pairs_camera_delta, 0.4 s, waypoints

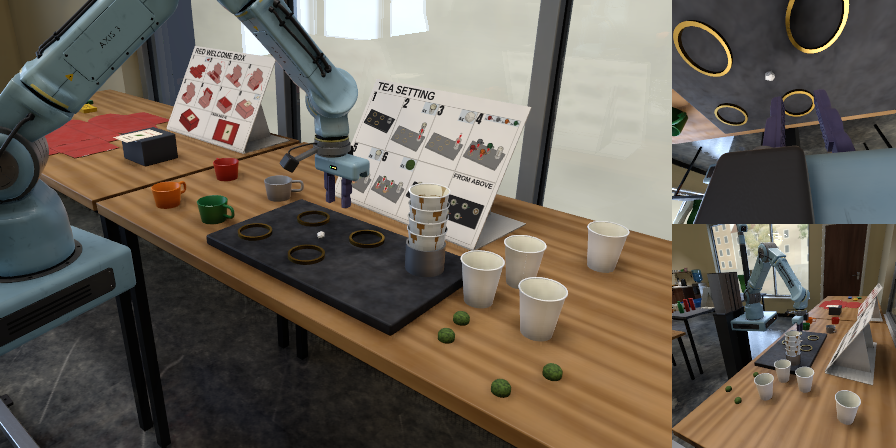R -7 -53 1119, 1 91 41, 72 28 -64, 30. Base. Camera 505, -1 -91 -41

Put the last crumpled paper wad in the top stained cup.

position x=-32 y=+32 z=+37 rotation rx=+0.0 ry=-0.1 rz=+0.1
